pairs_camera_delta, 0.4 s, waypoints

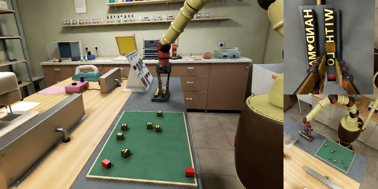R 141 -23 1163, 4 95 31, 98 3 -22, 23. Base. Camera 400, -4 -95 -32

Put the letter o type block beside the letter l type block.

position x=+1 y=+0 z=+1 rotation rx=+0.4 ry=-0.1 rz=+0.1 grip=+15 | base forward=+0 left=+0 turn_left=+0.0
